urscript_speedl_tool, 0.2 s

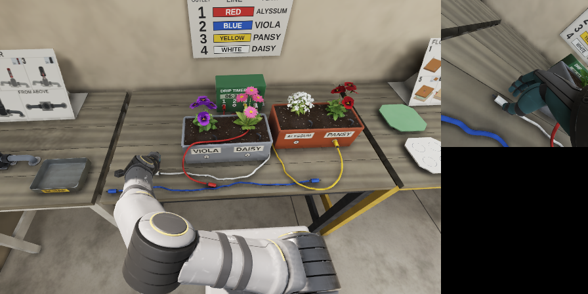R -246 678 403, -12 99 3, 9 -1 100, 24, tips 13 21 105, 20 58 105, 5 58 105. Base. Head -3 53. Camera 1558, 0 80 60, 100 0 0

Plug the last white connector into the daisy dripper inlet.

speedl(in_tool([-0.005, -0.003, 0.068, 0.00, 0.00, 0.00]), a=5)
rq_move(178)
set_thumb([0.000, 0.000, 0.000])
set_index([0.000, 0.000, 0.000])
set_middle([0.000, 0.000, 0.000])
set_base([0.000, 0.000, 0.00])
set_head([0.00, 0.00])
